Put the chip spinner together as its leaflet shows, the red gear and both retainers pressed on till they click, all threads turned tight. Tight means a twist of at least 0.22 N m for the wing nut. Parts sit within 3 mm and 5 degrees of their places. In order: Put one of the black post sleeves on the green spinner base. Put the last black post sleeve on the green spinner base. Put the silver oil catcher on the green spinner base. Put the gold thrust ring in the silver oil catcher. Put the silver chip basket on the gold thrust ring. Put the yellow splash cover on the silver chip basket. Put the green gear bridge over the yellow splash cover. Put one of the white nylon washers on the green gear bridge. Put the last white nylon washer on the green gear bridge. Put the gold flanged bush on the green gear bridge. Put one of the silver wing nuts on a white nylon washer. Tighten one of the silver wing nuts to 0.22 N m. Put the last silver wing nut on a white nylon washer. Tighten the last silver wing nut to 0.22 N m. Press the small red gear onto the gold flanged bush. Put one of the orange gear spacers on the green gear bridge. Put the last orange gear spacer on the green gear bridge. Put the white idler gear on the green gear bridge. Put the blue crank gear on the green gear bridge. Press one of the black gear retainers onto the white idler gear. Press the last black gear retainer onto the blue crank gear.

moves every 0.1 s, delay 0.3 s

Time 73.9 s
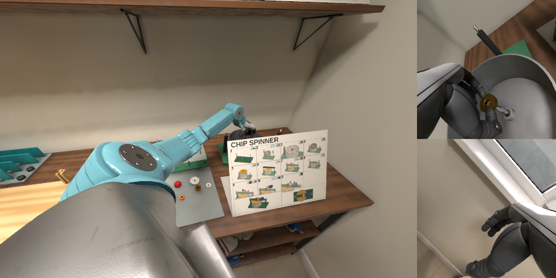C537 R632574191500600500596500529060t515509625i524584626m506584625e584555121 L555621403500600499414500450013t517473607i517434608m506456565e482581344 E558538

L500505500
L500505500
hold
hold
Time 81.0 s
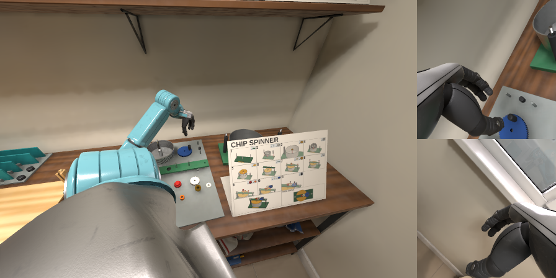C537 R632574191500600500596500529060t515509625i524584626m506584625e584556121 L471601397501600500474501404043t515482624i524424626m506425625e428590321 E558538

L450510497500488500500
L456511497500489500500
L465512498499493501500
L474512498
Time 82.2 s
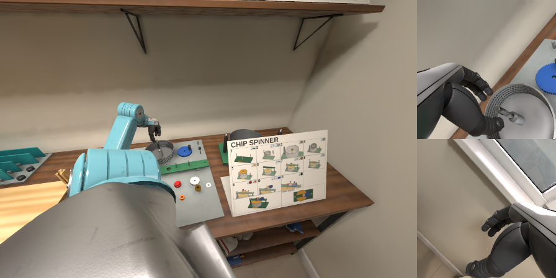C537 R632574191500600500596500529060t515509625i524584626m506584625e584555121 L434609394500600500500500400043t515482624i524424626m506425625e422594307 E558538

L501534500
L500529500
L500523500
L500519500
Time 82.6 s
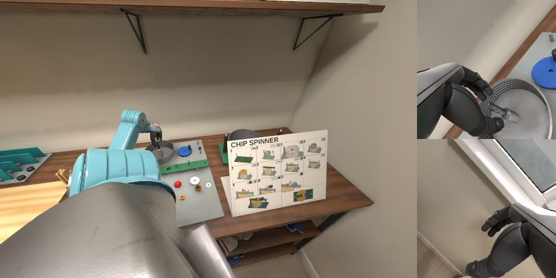C537 R632574191500600500596500529060t515509625i524584626m506584625e584555121 L434620394500600500500500400043t515482624i524424626m506424625e424598304 E558538

L500515501501500500500
L500511500
L500508500
L500505500
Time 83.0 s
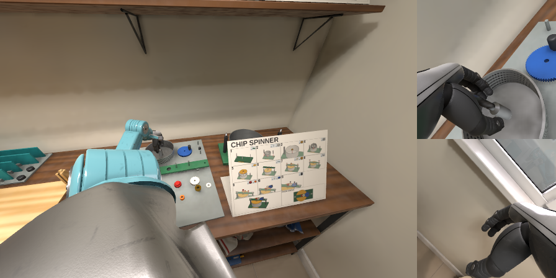C537 R632574191500600500596500529060t515509625i524584626m506584625e584555121 L434628394500600500500500400043t515482624i524424626m506424625e426600301 E558538

hold
hold
Lt500499500i500502500m500502500
Lt500495500i500505500m500505500
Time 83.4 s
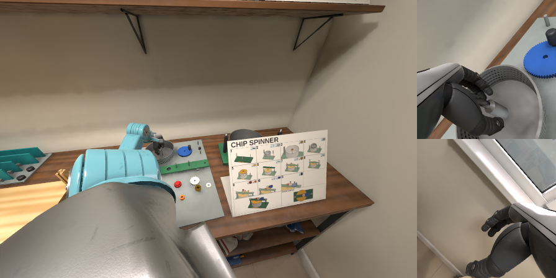C537 R632574191500600500596500529060t515509625i524584626m506584625e584555121 L434631394500600500500500400043t515482624i524424626m506424625e427601301 E558538

Li500505500
Li500505500m500505500
Lt500496500i500506500m500505500
Lt500496500i500506500m500505500
Li500506500m500505500
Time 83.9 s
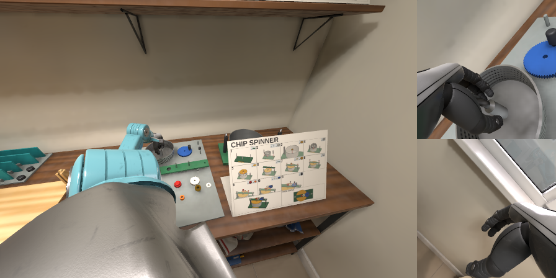C537 R632574191500600500596500529060t515509625i524584626m506584625e584555121 L434631394500600500500500400033t515478624i524429626m506429625e427601301 E558538

Lt500496500i500506500m500505500
Lt500496500i500506500m500505500
Lt500496500i500506500m500505500
Lt500496500i500506500m500505500
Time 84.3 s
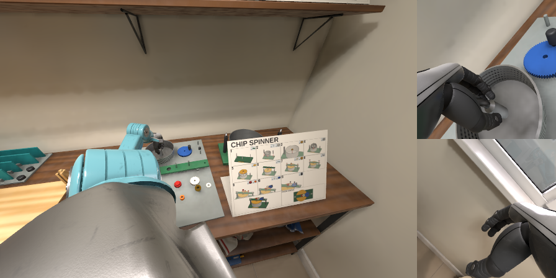C537 R632574191500600500596500529060t515509625i524584626m506584625e584555121 L434630394500600500500500400023t515474624i524436626m506435625e427601301 E558538

Lt499500500i500501499m500505500
Lm500505500
Lt500493498i499506498m500503498
Lt502484496i498510498m500505497
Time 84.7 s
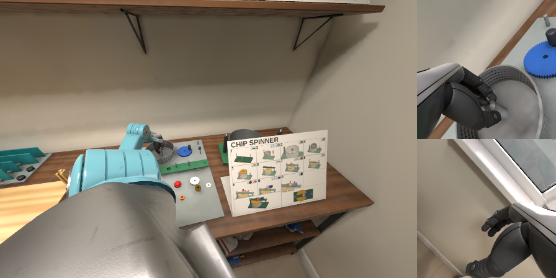C537 R632574191500600500596500529060t515509625i524584626m506584625e584555121 L434630394500600501500501400016t515471625i524440626m506441626e427601301 E558538

Lt502483496i498510498
Lt502482495i498510497m499506497
hold
Li498511496m499507497
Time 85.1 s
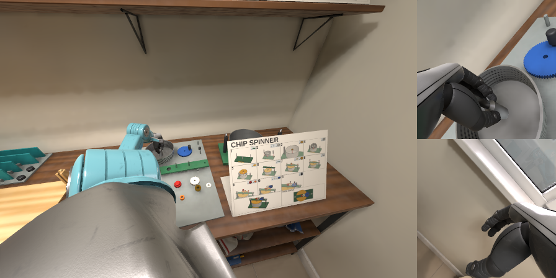C537 R632574191500600500596500529060t515509625i524584626m506584625e584555121 L434630394500600501500501400014t515470624i524441626m507442625e427601301 E558538

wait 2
L501488501500501500500
L504475502500503500500
L515464506500507500500t503482494
L526462510500510500500t502480493i497511496m500508496
L537466515500511500500t503478492i497513495m500509495
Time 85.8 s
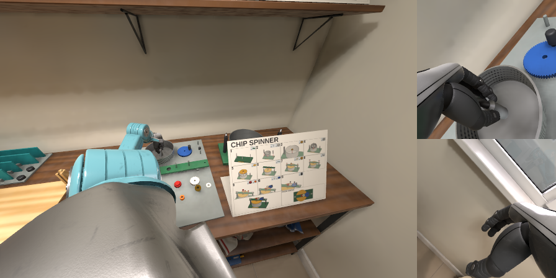C537 R632574191500600500596500529060t515509625i524584626m506584625e584555121 L435628394500600500499500400012t515469624i525442626m506442625e426600302 E558538

L544474518500511500500t503478492m500510495
L548479519500512500500
L549480519500512500500
L549480519501512499500
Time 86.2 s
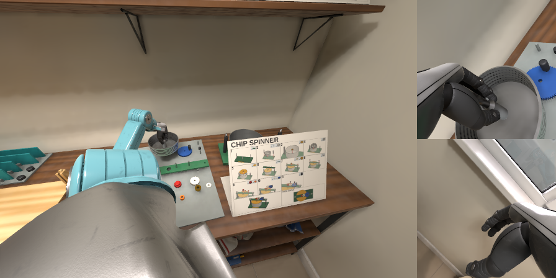C537 R632574191500600500596500529060t515509625i524584626m506584625e584555121 L446614399500600500485500401012t515468624i524442626m506442625e426594313 E558538

L549481519501512499500
L549481519500512500500
L549481519500512500500
L549481518501512499500
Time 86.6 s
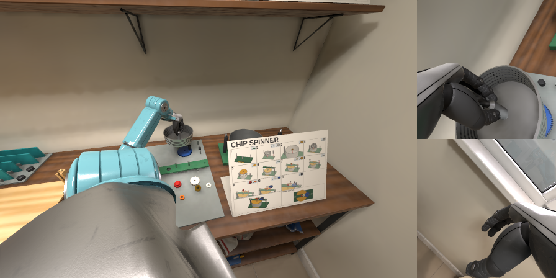C537 R632574191500600500596500529060t515509625i524584626m506584625e584555121 L467607407500600500468500405012t516468624i525442626m506442625e432587327 E558538

L550481517501513499500
L551480516500513499500
L551480515500512499500
L550480512501511499500
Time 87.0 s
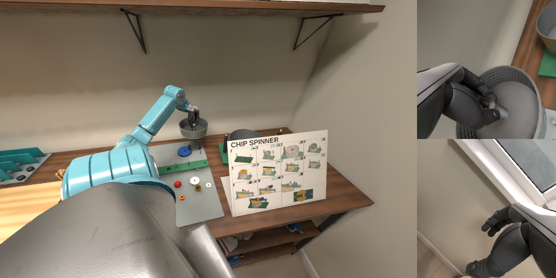C537 R632574191500600500596500529060t515509625i524584626m506584625e584555121 L487599415500600500452500412012t516468624i525442626m506442625e439576340 E558538

L551480509501512499500
L553480506501512499500
L554480502501512499500
L554480495501512499500
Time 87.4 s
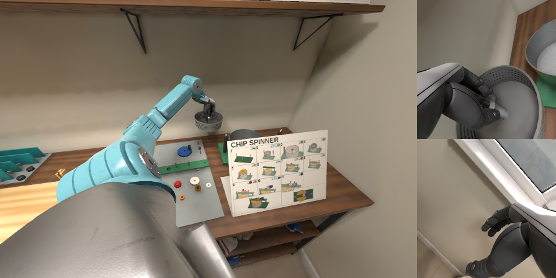C537 R632574191500600500596500529060t515509625i524584626m506584625e584555121 L508592421499600500438500422012t516468624i525442626m506442625e454566349 E558538

L552480487501513499500
L548482478501513499500
L544485471500512500500
L542493467500512500500
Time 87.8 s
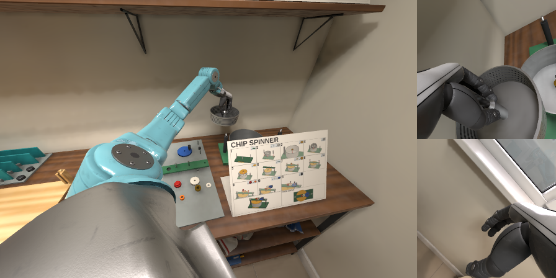C537 R632574191500600500596500529060t515509625i524584626m506584625e584555121 L530584420500600500425500434012t516468624i525442626m506442625e473562352 E558538

L540503466500512499500
L531522473500512500500
L520538482500512500500
L510545491500511500500
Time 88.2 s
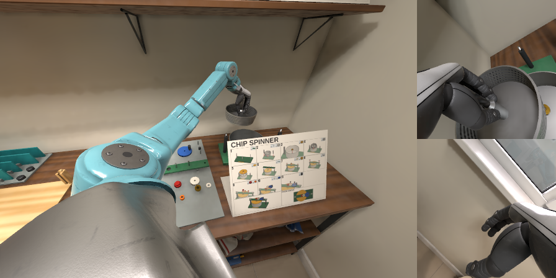C537 R632574191500600500596500529060t515509625i524584626m506584625e584555121 L548580408500600501414501448012t516468624i525442626m506442625e482564351 E558538

L503542497500509499500
L500534499500505499500
L499526500
L500513500
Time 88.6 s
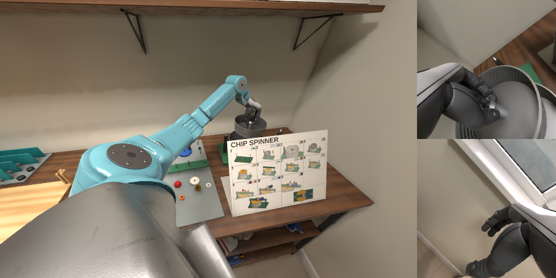C537 R632574191500600500596500529060t515509625i524584626m506584625e584555121 L556596402500600501407501463012t516468624i525442626m506442625e483571348 E558538

Lt501478492i496514495
hold
hold
hold
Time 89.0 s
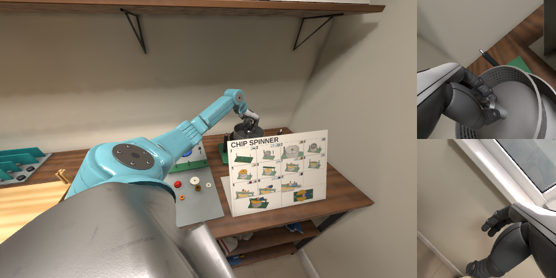C537 R632574191500600500596500529060t515509625i524584626m506584625e584555121 L556605402501600501406501466012t516468624i525442626m506442625e482574347 E558538

L499505499500501498500
L498510499499501496500
L498511500499500496500
L499508501500500498500
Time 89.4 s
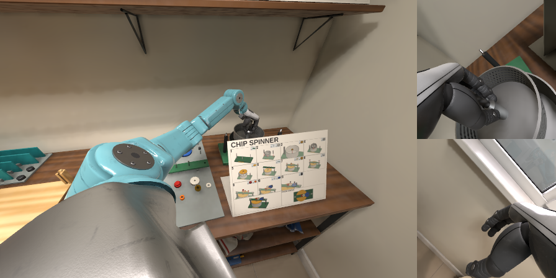C537 R632574191500600500596500529060t515509625i524584626m506584625e584555121 L556605402501600501406502466012t516468624i524442626m506442625e482575347 E558538

L500506500
L500505499
L500504499
L500503500
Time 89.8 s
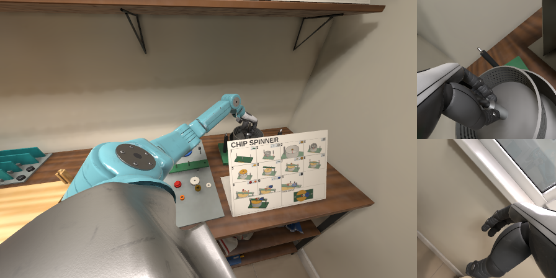C537 R632574191500600500596500529060t515509625i524584626m506584625e584555121 L556610402506600500406505466012t515468624i524442626m506442625e480577346 E558538

L500501500
hold
hold
hold
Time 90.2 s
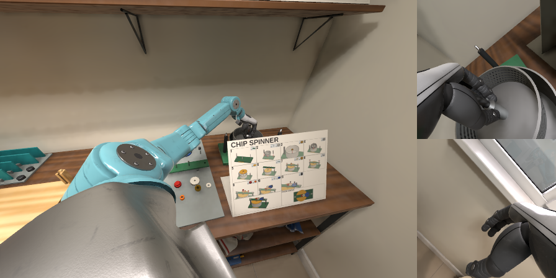C537 R632574191500600500596500529060t515509625i524584626m506584625e584555121 L556612402505600500406505466012t515468624i524442626m506442625e480578346 E558538

L500509500
L500518500
L500519499
L500512500
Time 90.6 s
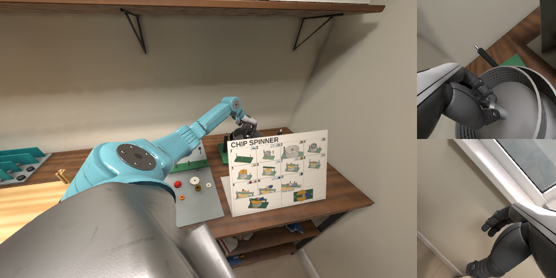C537 R632574191500600500596500529060t515509625i524584626m506584625e584555121 L556613402506600500406505466012t515468624i524442626m506442625e480578346 E558538

L500507500
L500505500t501484495i498511496m500508497
L500503500t500494499i499504499m500503499
Lt500501500i500499500m500499500
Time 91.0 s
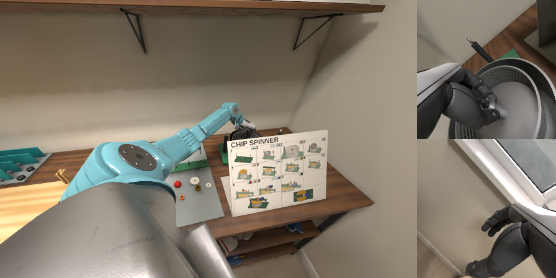C537 R632574191500600500596500529060t515509625i524584626m506584625e584555121 L556620402506600500406505466012t515468624i524442626m506442625e481580344 E558538

Lt500501500i500498500
Lt500501500i500498500m500498500
Lt500502500i499498500m500498500
Li499497500m500497500
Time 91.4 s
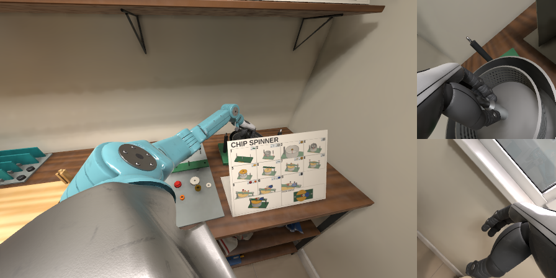C537 R632574191500600500596500529060t515509625i524584626m506584625e584556121 L556620402506600500406505466016t515471625i524440626m506441626e481580344 E558538

Lt500502499
Lt500500499
Lt500498500i500497500m500499500
Li500499499
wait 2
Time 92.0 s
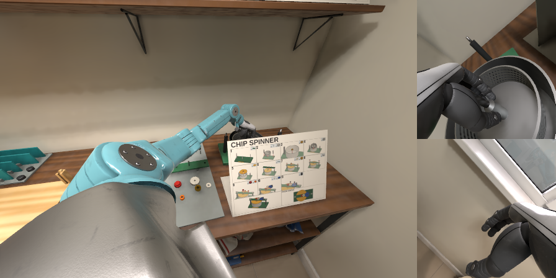C537 R632574191500600500596500529060t515509625i524584626m506584625e584556121 L556620402506600500406505466021t515472624i523436626m506437626e481580344 E558538

L500488500
L500474500
L499462500500497500500
L499456498500494501500t500502500i500498500m501497500
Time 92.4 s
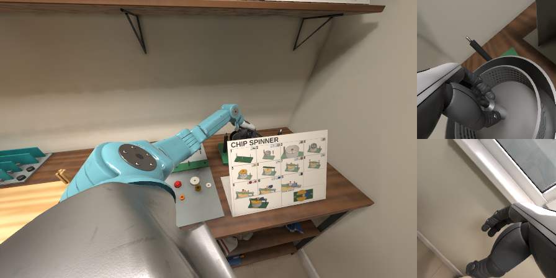C537 R632574191500600500596500529060t515509625i524584626m506584625e584555121 L556619402505600500406505466020t515471624i523436625m506437626e481580345 E558538

L497451495500492501500t500508500i500492500m501491500
L494449492500491501500t500513500i500487500m500486500
L489451486499490501500t500517500i500483500m500483500
L485454480499490501500t500514500i500487500m500486500
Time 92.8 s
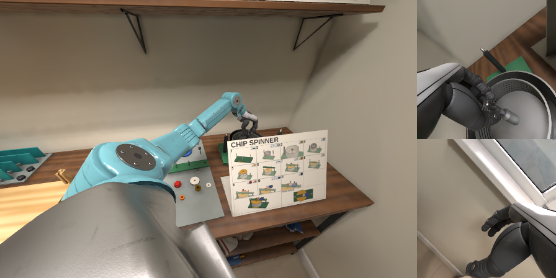C537 R632574191500600500596500529060t515509625i524584626m506584625e584555121 L555601401505600501409505460024t515473624i523434625m506434626e479575347 E558538

L480461473499490501500
L476467467499490501500
L473473463499490502500m500499500
L472477461499490502500
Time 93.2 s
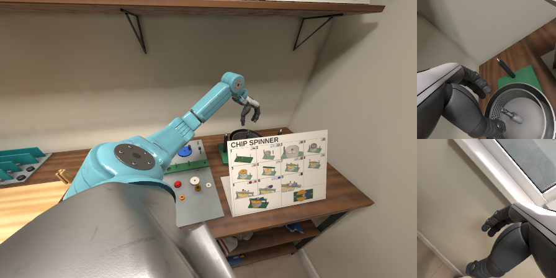C537 R632574191500600500596500529060t515509625i524584626m506584625e584555121 L549582393503600501415504447058t515489625i523417626m506416626e473571349 E558538

L472479460499490501500e476493501
L472481460499490501500e471482503
L473483463498491502500e468472504
L476486467498493502500e470470502
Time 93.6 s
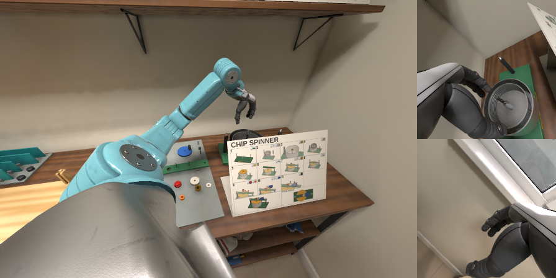C537 R632574191500600500596500529060t515509625i524584626m506584625e584556121 L537572377502600502424503435060t515491625i523416626m507415626e463570350 E558538

L481488474498496501500e475473500
L487492481e479477499
L493496489e487485499
hold
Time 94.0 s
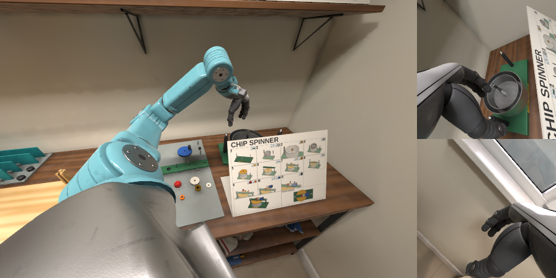C537 R632574191500600500596500529060t515509625i524584626m506584625e584556121 L528565364500600501432501427060t515491625i523416626m507415626e451559351 E558538

hold
hold
R500498500 L500498500
R500493500e499492499 L499492500e499493500
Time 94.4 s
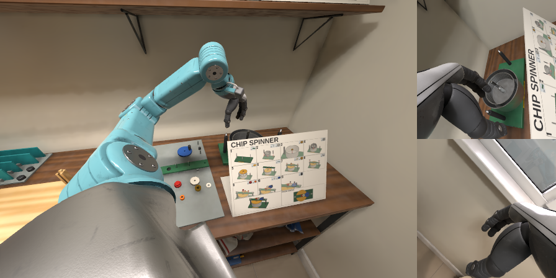C537 R632574191500600500596500529060t515509625i524584626m506584625e584556121 L526564361500600500432500427060t515491625i523416626m507415626e447555350 E558538

R500486500e498484499 L499486500e498485499
R499479499e498478499 L499479500e498478498
R499475499e499476500 L500475499e501477499
R500471500e501477502 L500470500e504478500
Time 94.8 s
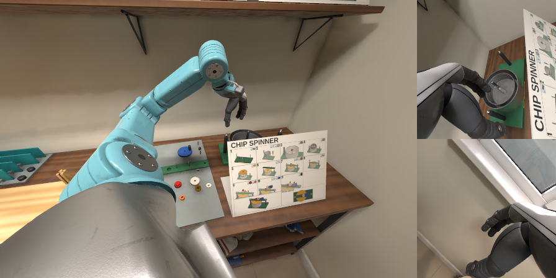C537 R632574191500600500596500529060t515509625i524584626m506584625e584555121 L526564361500600500432500427060t515491625i523416626m507415626e448554350 E558538

R500472501e501478503 L501472500e504478500
R500474501e501479502 L501475500e502478499
R500477500e499479501 L500478500e500478499
R500477500e499479501 L500477500e500479499
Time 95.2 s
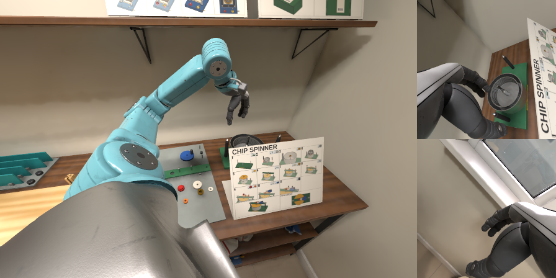C537 R634572192500600500596500529060t515509625i524584626m506584625e586555123 L528562362500600500432500427060t515491625i523416626m507415626e451555352 E558538

R500477500e499479501 L500477500e500479499
R501477500e500479501 L501476500e500478499
R501479500e499480501 L500479501e499479499
R500479500e499479501 L500479501e499479499
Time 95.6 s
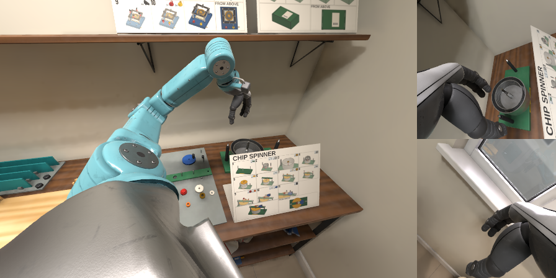C537 R636572193500600500596500529060t515509625i524584626m506584625e588556125 L530562364500600500432500427060t515491625i523416626m507415626e454555352 E558538

R500481501e499479500 L500481500e498479498
R500485501e498480499 L501485500e497481498
L501493500
hold
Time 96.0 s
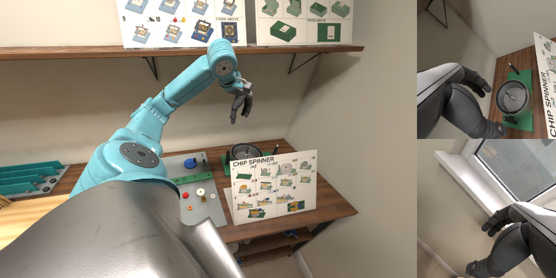C537 R638573194500600500596500529060t515509625i524584626m506584625e589557126 L531563365500600500432500427060t515491625i523416626m507415626e455556353 E558538

hold
hold
hold
hold
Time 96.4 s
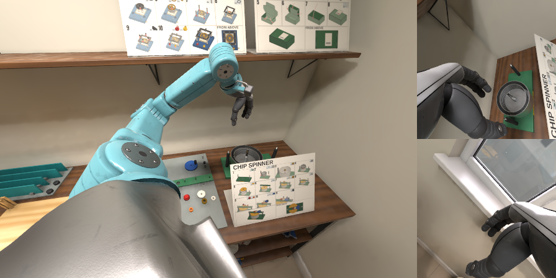C537 R638575195500600500596500529060t515509625i524584626m506584625e589557126 L532565365500600500432500427060t515491625i523416626m507415626e455556353 E558538

E498500
E485501
E461503
E432506
E404509
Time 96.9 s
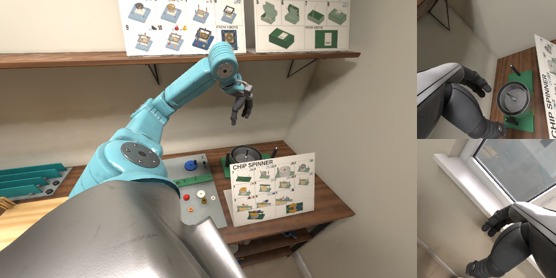C537 R639574197500600500595500531060t515509625i524584626m506584625e591557127 L530564365500600500433500426060t515491625i523416626m507415626e453556352 E557538

E379512
E358514
E343515
E334516
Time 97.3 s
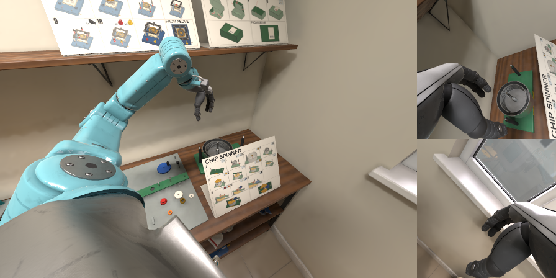C539 R641574248500600500578500563060t515509625i524584626m506584625e621556166 L479564366500600500464500407060t515491625i523416626m507415626e412556326 E536540

E332516
E338515
E350514
E369513
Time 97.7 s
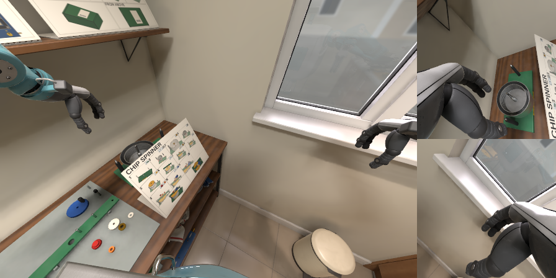C543 R596572333500600500519500598060t515509625i524584626m506584625e633555258 L396562319500600500533500405060t515491625i523416626m507415626e370554245 E496543

E392511
E420508
E451504
hold
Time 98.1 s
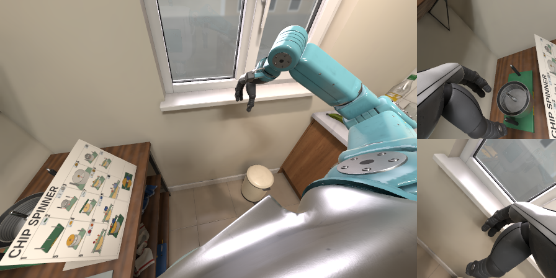C547 R520571368500600500460500591060t515509625i524584626m506584625e594554328 L363561243500600500581500441060t515491625i523416626m507415626e384553168 E461547

hold
hold
hold
hold
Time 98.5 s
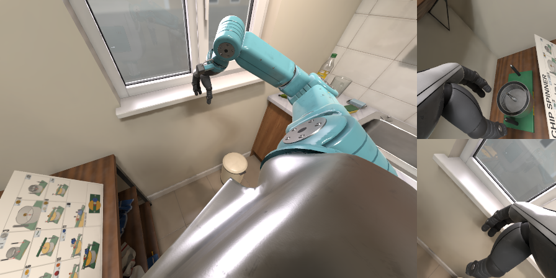C547 R496571369500600500445500583060t515509625i524584626m506584625e576554342 L363561220500600500589500455060t515491625i523416626m507415626e396553149 E452548

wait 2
Re496510500
Re487520501
Re481528501
Re479530500
Re476530498
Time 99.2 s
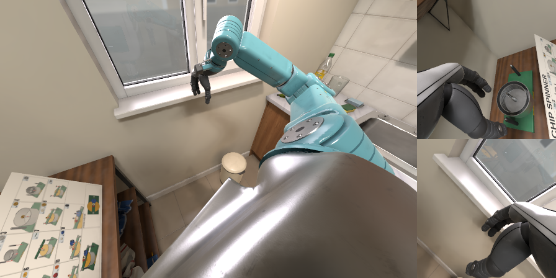C547 R496571369500600500445500583060t515509625i524584626m506584625e573558342 L363561219500600500589500455060t515491625i523416626m507415626e397553149 E451548

R500500500e477525498
R500500500e486514499
Re495505500
hold
